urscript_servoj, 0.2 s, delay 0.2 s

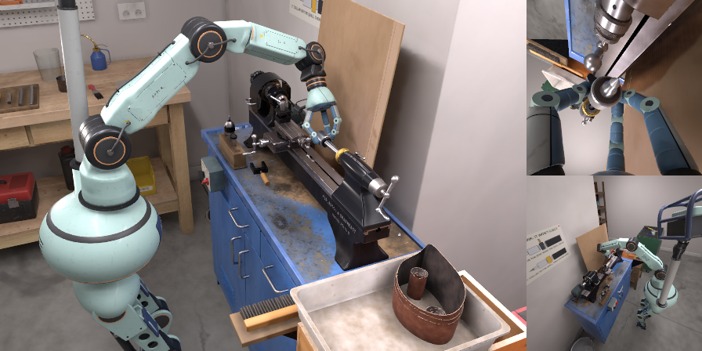R joints -5 41 67 -40 76 19, 613 -103 1104, -1 -63 -78, 100 -1 0, 22, tips 0 -42 146, 9 4 146, 0 6 141. Torso joints 312. Base. Camera -49 -1218 1755, 32 79 -52, 93 -37 0
servoj([-0.0889, 0.7090, 1.1647, -0.7037, 1.3321, 0.3288])
rq_move(215)
set_thumb([0.000, -0.042, 0.146])
set_index([0.009, 0.004, 0.146])
set_middle([0.000, 0.006, 0.141])
set_torso([0.312])
set_base([0.000, 0.000, 0.0000])

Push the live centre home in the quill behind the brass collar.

servoj([-0.0680, 0.7428, 1.1123, -0.7303, 1.3782, 0.3393])
rq_move(212)
set_thumb([0.000, -0.005, 0.131])
set_index([-0.019, -0.021, 0.118])
set_middle([0.023, -0.013, 0.115])
